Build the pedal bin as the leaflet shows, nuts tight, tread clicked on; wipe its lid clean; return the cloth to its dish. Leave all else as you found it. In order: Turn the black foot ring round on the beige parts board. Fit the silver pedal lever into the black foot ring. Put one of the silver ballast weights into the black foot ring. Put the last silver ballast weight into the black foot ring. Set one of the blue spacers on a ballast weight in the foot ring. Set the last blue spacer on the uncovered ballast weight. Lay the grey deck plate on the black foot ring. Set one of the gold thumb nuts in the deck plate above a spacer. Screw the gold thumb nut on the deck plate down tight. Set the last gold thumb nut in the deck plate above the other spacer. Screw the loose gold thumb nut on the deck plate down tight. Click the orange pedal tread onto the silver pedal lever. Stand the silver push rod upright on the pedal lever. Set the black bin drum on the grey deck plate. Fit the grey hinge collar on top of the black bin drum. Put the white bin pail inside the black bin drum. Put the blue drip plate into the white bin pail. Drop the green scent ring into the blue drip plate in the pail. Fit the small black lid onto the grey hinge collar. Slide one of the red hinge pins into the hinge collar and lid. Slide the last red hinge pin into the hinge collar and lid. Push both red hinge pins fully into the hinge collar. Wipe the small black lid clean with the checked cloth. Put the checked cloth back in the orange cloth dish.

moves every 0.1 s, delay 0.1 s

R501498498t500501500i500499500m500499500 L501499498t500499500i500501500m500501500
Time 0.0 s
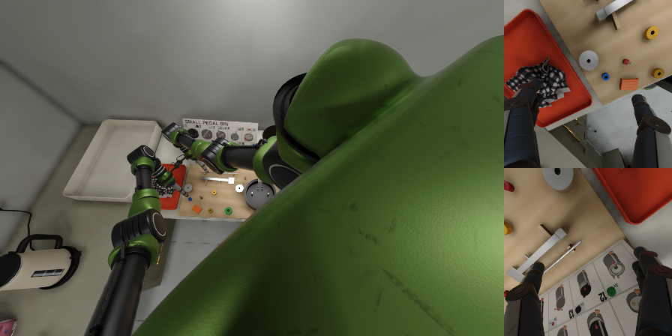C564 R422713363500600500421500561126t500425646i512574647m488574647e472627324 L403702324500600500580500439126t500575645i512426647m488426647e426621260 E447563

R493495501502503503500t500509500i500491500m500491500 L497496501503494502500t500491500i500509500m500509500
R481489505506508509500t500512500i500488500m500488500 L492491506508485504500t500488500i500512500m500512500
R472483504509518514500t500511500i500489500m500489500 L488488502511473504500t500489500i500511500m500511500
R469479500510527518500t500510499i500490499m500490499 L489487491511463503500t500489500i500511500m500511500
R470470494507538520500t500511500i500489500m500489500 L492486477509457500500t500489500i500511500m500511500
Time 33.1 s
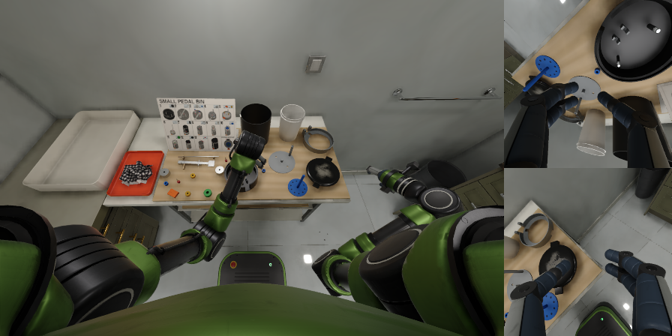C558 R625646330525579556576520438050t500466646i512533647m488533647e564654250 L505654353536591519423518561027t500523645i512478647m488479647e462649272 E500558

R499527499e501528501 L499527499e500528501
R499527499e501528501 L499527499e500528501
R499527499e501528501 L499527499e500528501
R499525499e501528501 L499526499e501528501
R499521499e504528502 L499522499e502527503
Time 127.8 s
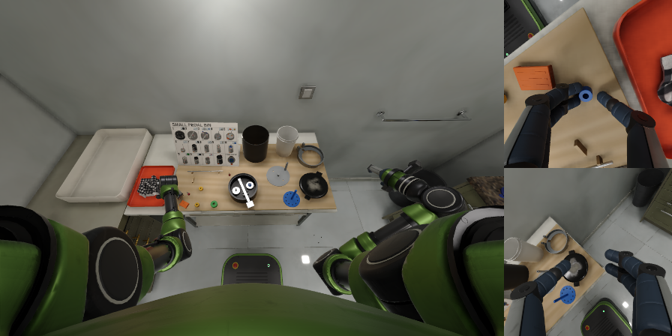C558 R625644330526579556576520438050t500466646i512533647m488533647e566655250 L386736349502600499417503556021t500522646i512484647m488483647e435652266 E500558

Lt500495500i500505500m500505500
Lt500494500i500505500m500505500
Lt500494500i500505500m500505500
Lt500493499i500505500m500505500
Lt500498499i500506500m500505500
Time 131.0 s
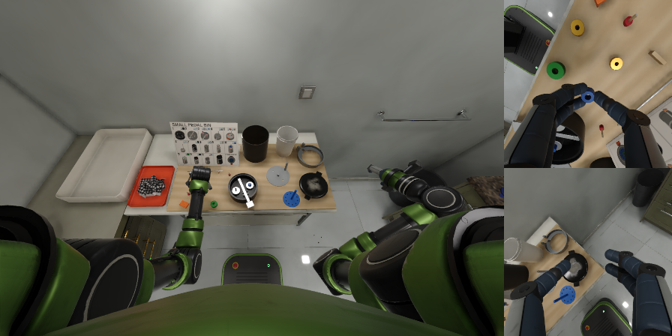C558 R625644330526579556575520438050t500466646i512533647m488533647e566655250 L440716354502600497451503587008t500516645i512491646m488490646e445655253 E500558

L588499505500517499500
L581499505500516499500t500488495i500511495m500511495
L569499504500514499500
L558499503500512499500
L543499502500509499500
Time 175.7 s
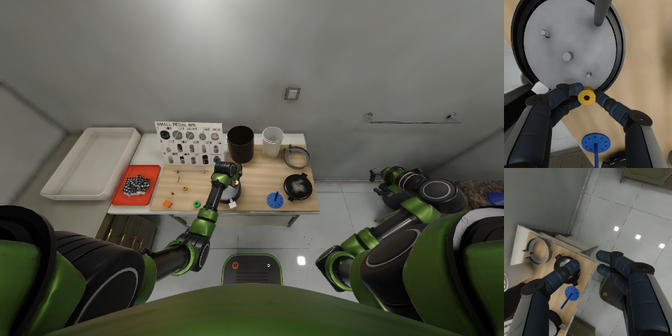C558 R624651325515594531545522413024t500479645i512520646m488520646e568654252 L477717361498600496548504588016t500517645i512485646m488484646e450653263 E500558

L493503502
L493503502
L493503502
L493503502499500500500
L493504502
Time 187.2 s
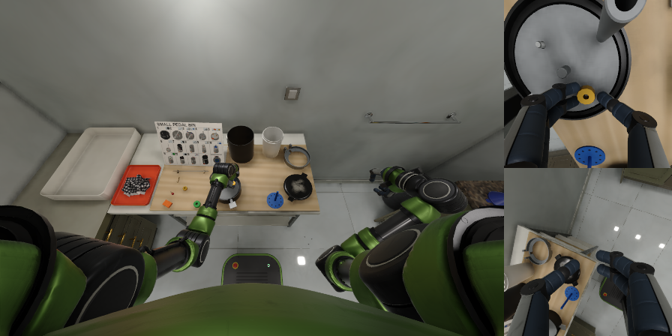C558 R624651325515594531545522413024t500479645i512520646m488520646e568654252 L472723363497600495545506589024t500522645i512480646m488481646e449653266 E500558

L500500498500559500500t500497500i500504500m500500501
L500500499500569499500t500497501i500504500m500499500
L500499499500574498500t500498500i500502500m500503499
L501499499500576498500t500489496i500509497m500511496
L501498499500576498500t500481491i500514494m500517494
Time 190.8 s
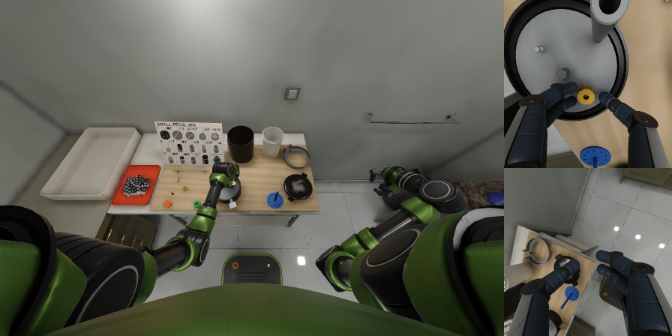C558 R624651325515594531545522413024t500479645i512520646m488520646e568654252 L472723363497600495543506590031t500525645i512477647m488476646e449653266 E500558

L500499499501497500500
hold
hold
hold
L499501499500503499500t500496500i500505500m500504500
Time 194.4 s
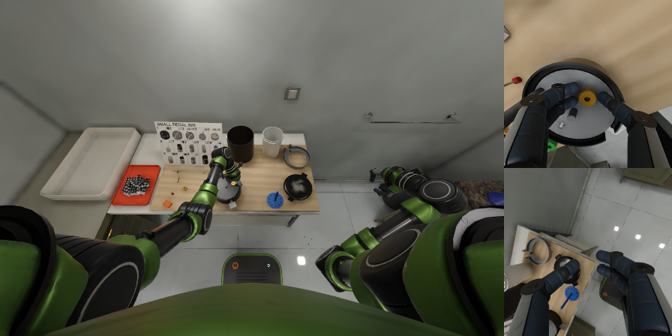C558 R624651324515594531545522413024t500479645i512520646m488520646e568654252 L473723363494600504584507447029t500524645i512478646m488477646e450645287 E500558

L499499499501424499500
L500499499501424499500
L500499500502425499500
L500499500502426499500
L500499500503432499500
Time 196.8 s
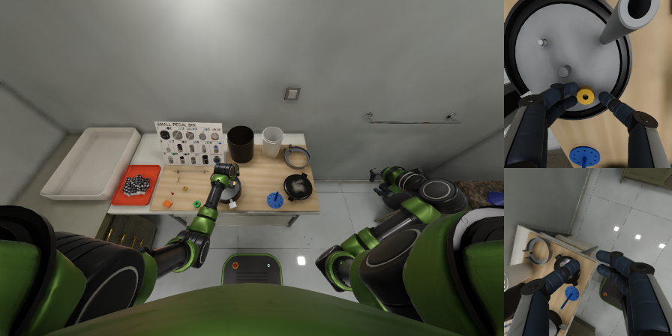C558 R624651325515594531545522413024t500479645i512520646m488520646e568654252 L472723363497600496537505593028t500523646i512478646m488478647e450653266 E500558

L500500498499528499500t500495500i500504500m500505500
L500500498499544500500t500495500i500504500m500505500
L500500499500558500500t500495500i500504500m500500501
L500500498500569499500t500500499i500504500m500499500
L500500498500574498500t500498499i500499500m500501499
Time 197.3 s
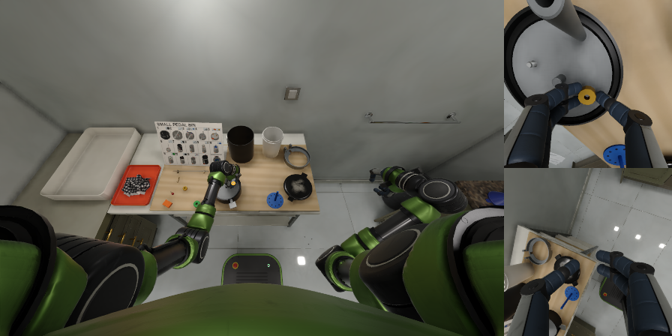C558 R624651325515594531545522413024t500479645i512520646m488520646e568655253 L472723363495600496577507564019t500519646i512483647m488482647e449652268 E500558

L500500498500576498500t500490496i500505498m500509497
L500499498500576498500t500481492i500511495m500515494
L499499498500576499500t500475489i500517493m500519493
L499499498500576499500
L498498498499576499500
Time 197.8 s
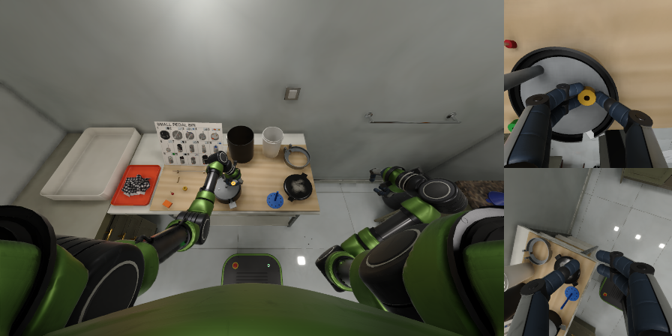C558 R624651325515594531545522413024t500479645i512520646m488520646e568654252 L472724362494600502595506469015t500517645i512485645m488484646e449648281 E500558

L498498498499575499500
L497498498499569500500m500518493
L497498499499559500500
L498498499499540501500
L498498499499523501500
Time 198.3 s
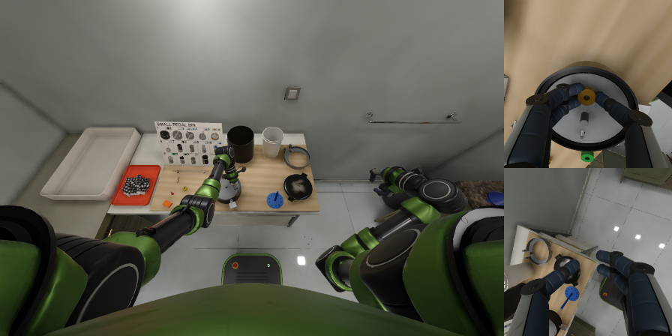C558 R624651324515594531545522413024t500479645i512520646m488520646e568654252 L472724362499600505532505406015t500517645i512485646m488484646e453641293 E500558

hold
hold
hold
hold
L498497500501497500500t500483493i500512496m500514495
L498497500501492500500t500494498i500504499m500505499
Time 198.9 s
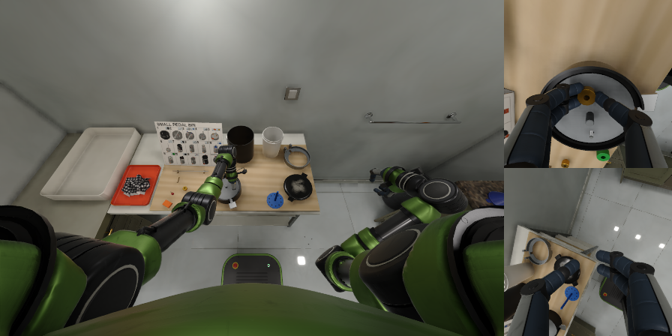C558 R624651324515594531545522413024t500479645i512520646m488520646e568654252 L472724362499600505519505402015t500517645i512485646m488484646e454639295 E500558

L498497500501483500500t500501500i500499500m500499500
L499497500500471500500t500502500i500498500m500498500
L499497500500455500500t500502500i500497500m500497500
L499498500500441499500t500503500i500496500m500496500
L500499499500431499500t500504500i500494500m500495500
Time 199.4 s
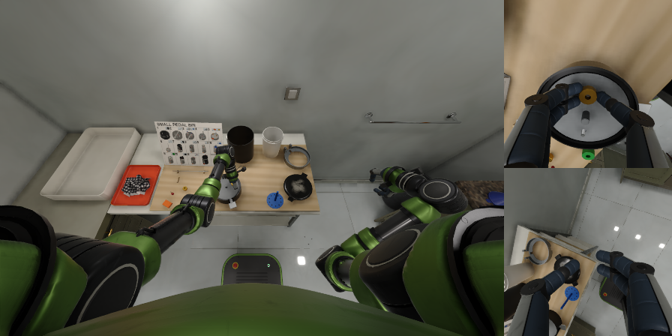C558 R624651324515594531545522413024t500479645i512520646m488520646e568654252 L472723362497600505544506410021t500521645i512483646m488482647e453641293 E500558

L500499500500427499500t500504500m500496500
L500499500500425499500t500504500
L500499499500424499500t500501500
L500499499501424499500i500499501m500499500
L500499499501424499500
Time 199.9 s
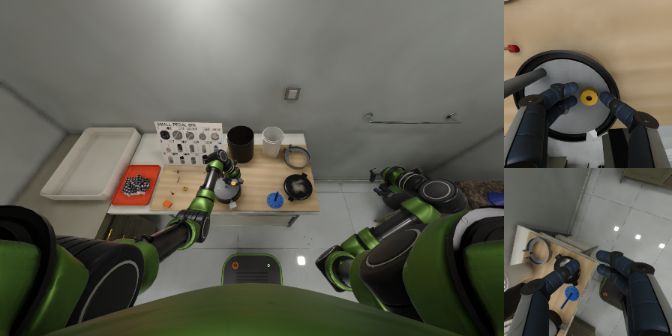C558 R625651324515594531545522413024t500479645i512520646m488520646e568654252 L472723363494600501599506485032t500526646i512477646m488477647e449648281 E500558

L500499499501424499500i500499500
L500499499501426499500
L500500500502432499500
L500500501502441499500
L500500501502460499500
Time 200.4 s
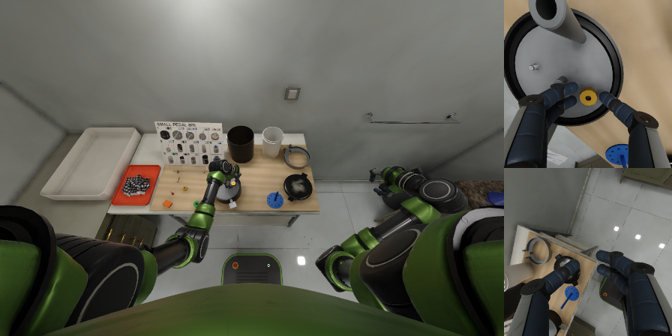C558 R625651325515594531545522413024t500479645i512520646m488520646e568655252 L472723363496600495566507575031t500525646i512477646m488476647e449652268 E500558

hold
hold
hold
hold
L500499499500499500500
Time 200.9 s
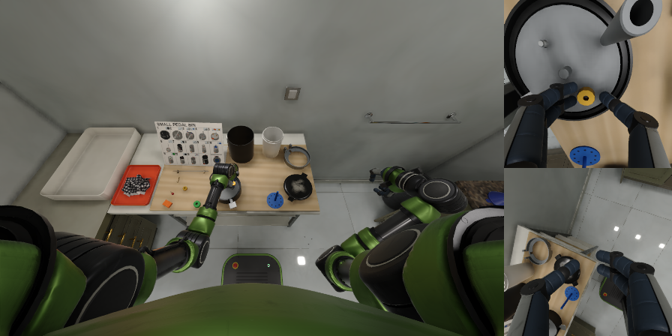C558 R625651325515594531545522413024t500479645i512520646m488520646e568654252 L472723363498600495536505593032t500525646i512476646m488476647e449653265 E500558

hold
hold
hold
L500501499500503500500t500495500i500503501m500505500
L501501498500507500500i500504501
L501501498500517500500t500495500m500505500
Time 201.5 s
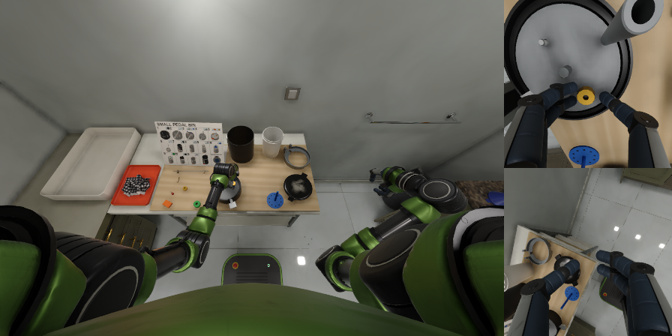C558 R625651325515594531545522413024t500479645i512520646m488520646e568654252 L472723363498600495536505593031t500525646i512477646m488477647e449653265 E500558

L501500498500528500500t500495500i500506500m500506500
L500500498499545500500t500495500i500506500m500506500
L500500498500559500500t500495500i500506500m500501500
L500500499500569499500t500499499i500502499m500501499
L500500499500574498500t500490496i500507497m500508497
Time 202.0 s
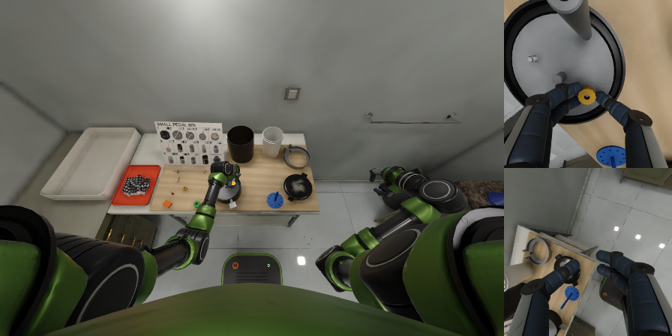C558 R624651325515594531545522413024t500479645i512520646m488520646e568655253 L472723363495600495570507571019t500519646i512483648m488483647e449652268 E500558

L500500499500576498500t500482491i500513494m500515494
L500499499500576498500t500476488i500518492m500519492
L500499498500576498500t500477489
L499498499500576499500t500478490i500517493m500518493
L499498499499576499500
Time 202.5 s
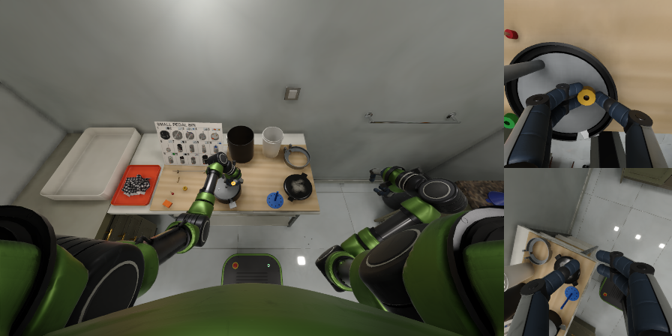C558 R624651325515594531545522413024t500479645i512520646m488520646e568654252 L473724362494600502598506479015t500517644i512484646m488484646e449648281 E500558

L499498499499575500500
L499498499499569500500
L499498499499560500500
L499498499499541500500
L499498499499523500500
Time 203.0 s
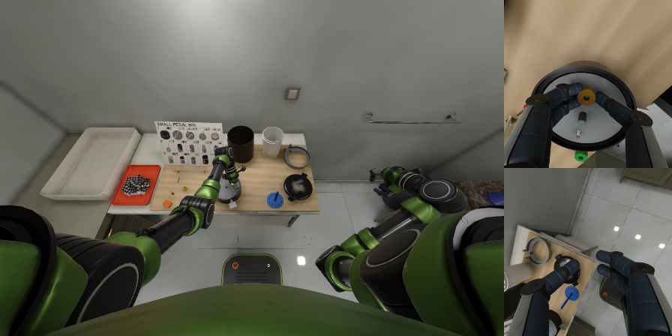C558 R625651325515594531545522413024t500479645i512520646m488520646e568654252 L472724362498600506539506408015t500517644i512485646m488485646e453641293 E500558

hold
hold
hold
hold
L501497500500497501500t500484493i500513495m500514495
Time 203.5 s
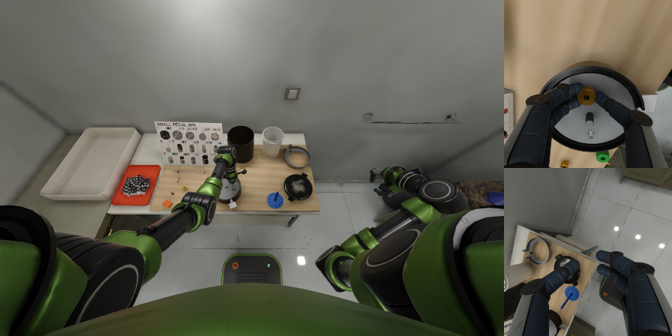C558 R625651324515594531545522413024t500479645i512520646m488520646e568654252 L472724361500600505520505402015t500517644i512485646m488484646e454640295 E500558

L502496501500493502500t500494498i500504499m500505499
L502495501500483501500t500501500i500499500m500499500
L502496501501472501500t500502500i500498500m500498500
L501497501501455501500t500503500i500497500m500497500
L501498500501441501500t500503500i500495500m500497500
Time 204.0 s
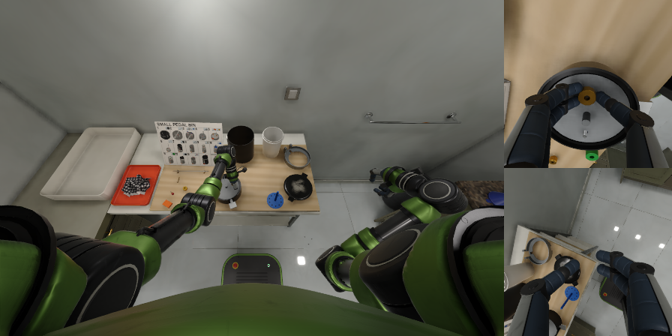C558 R625651324515594531545522413024t500479645i512520646m488520646e568655252 L473723362498600505538505408020t500520645i512483646m488482647e454640294 E500558

L500499500501431500500t500505500i500494500m500495499
L500499499501427499500t500505500
L500499499501425499500t500503500i500497500m500497500
L499499499500424499500
L500499499501424499500
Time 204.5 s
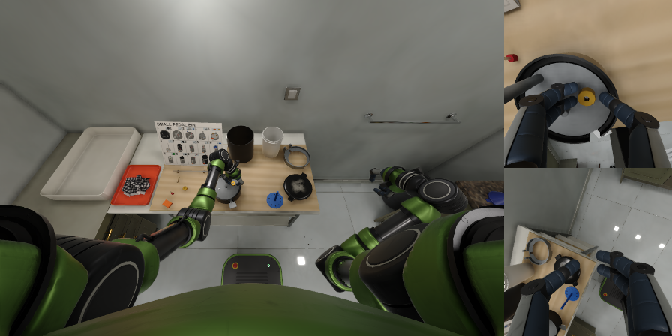C558 R625651324515594531545522413024t500479645i512520646m488520646e568654252 L473723363493600502596507475031t500525645i512477646m488477646e450646284 E500558

L500499499501424499500
L500499500502425499500
L500499500502426499500
L500499501502432499500
L500499501502441499500
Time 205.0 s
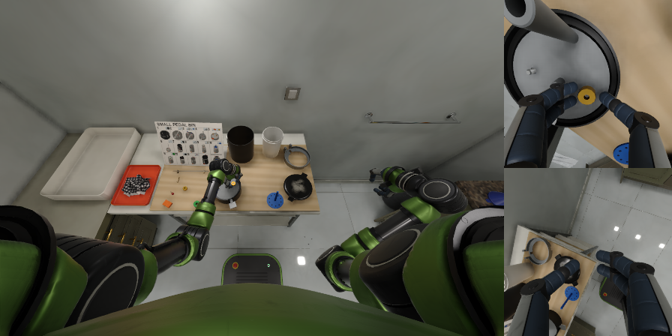C558 R624651325515594531545522413024t500479645i512520646m488520646e568654252 L472723363494600495572508569032t500525645i512477646m488476647e449652270 E500558

L500499501503460499500
L500500500502478499500
hold
hold
L500499499
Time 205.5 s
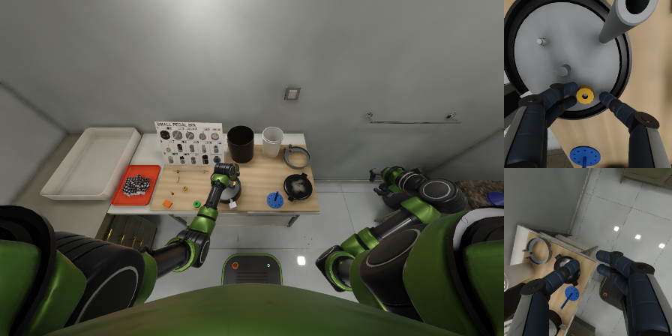C558 R624651325515594531545522413024t500479645i512520646m488520646e568654252 L473723363497600495536505593032t500525645i512477646m488476647e450653266 E500558

hold
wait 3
L499500499500502500500t500496500i500505500m500505500
L498501498500507499500
L498501498500517499500m500505500
L499501498500528499500t500496501i500499500m500505500
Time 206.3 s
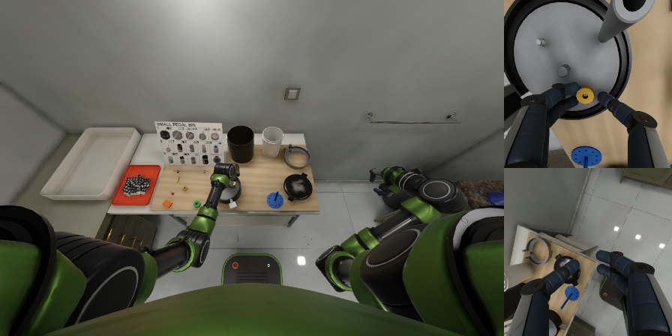C558 R624651325515594531545522413024t500479645i512520646m488520646e568654252 L473723363498600495540505592025t500522645i512479647m488480647e450653266 E500558

L500500498499544500500t500496501m500505500
L500500498500558500500t500496500m500501500
L500499499500568499500m500499500
L500499499500574499500t500491496i500507498m500507497
L500499499500576498500t500483493i500514496m500514495
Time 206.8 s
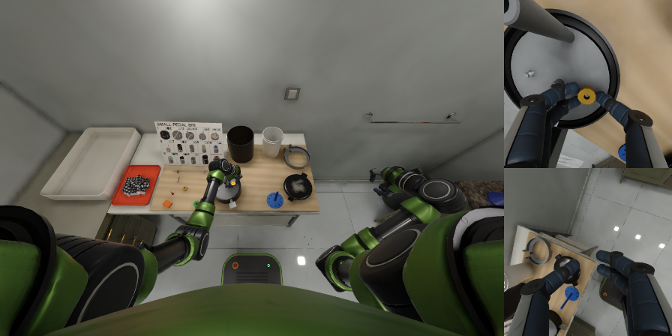C558 R624651325515594531545522413024t500479645i512520646m488520646e568655253 L472724363494600497587507548021t500519646i512478647m488483647e449652270 E500558

L500499499500576498500t500477489i500519493m500519492
L499498499500576498500i500515495
L499498499499576498500m500518493
L499498499499576499500m500518493
L499498499499575499500
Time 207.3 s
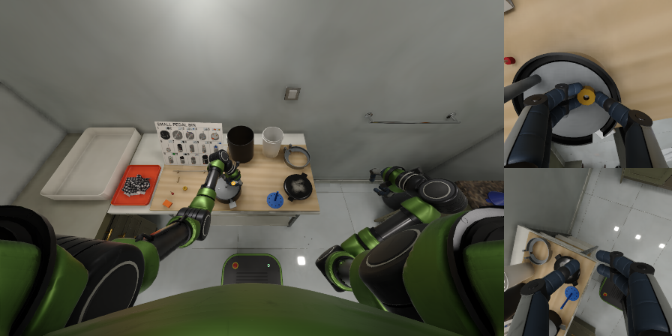C558 R625651325515594531545522413024t500479645i512520646m488520646e568655253 L473724362495600503587506451015t500517644i512484645m488485646e450646284 E500558

L499498499499569500500
L499498500499559500500
L499498500499541500500
hold
hold
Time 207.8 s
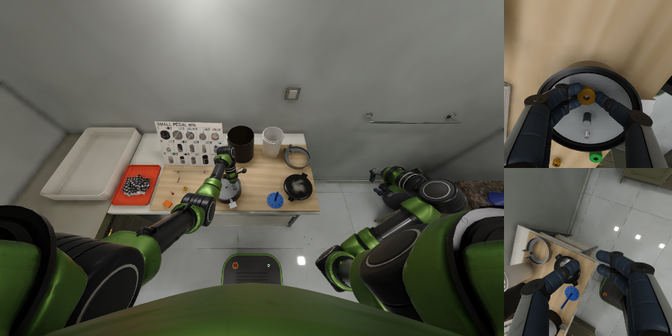C558 R625651325515594531545522413024t500479645i512520646m488520646e568654252 L472724362499600505525505403015t500517644i512484645m488485646e454640294 E500558

hold
hold
hold
L502496501500497501500t500484493i500510496m500514495
L502495501500493501500t500495498i500504499m500505499
L503495501500483501500t500501500i500499500m500499500
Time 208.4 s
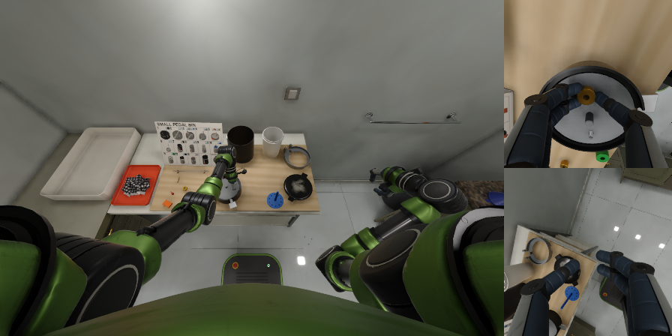C558 R625651324515594531545522413024t500479645i512520646m488520646e568654252 L472724362499600505520505402015t500517644i512484645m488485646e454639295 E500558

L503496501501472501500t500502500i500498500m500498500
L502497501501455501500t500503500i500496500m500497500
L501498501501441501500t500503500i500495500m500497499
L500499500500431500500t500503500i500497500m500497499
L500499499500427499500
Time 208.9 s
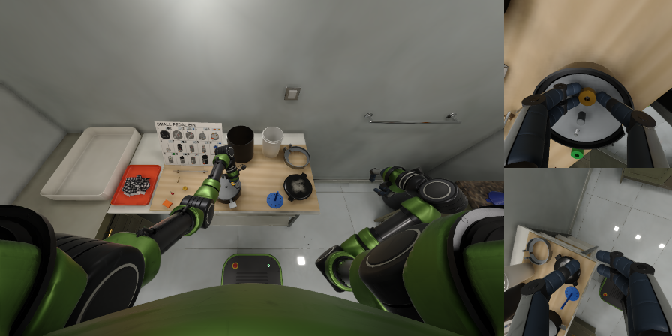C558 R624651324515594531545522413024t500479645i512520646m488520646e568654252 L473723363496600505558506419024t500521645i512480646m488480647e452642292 E500558

L500499499500425499500i500499500m500497500
L499499499501425499500t500501500i500498500
L500499499501424499500t500501500
L500499499501424499500i500498501
L500499499501424499500t500501501
